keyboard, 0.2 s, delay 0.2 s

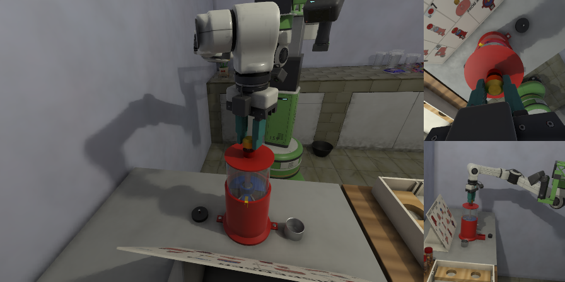R 71 231 382, 0 100 1, -74 -1 67, 30. Base. Camera 536, -4 51 86, 100 7 0

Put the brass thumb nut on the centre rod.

> f4 x30
